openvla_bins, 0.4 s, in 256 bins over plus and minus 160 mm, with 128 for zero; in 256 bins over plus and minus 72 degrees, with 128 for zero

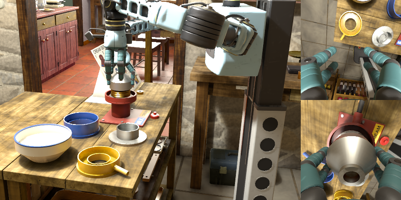R -130 -84 1640, -2 94 33, 100 0 5, 85, tips 19 -50 131, 19 52 132, -19 52 132, -19 -50 131. L -106 -85 1161, -2 94 33, 0 -33 94, 53, tips 19 33 131, 19 -37 131, -19 -37 131, -19 37 131. Base. Camera 631, 2 -94 -33

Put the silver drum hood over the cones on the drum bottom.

128 144 133 128 128 128 160 128 128 128 128 128 128 128 128 128 128 128 128 128 128 128 128 128 128 71 128 123 128 128 135 128 128 135 128 128 121 128 128 128 128
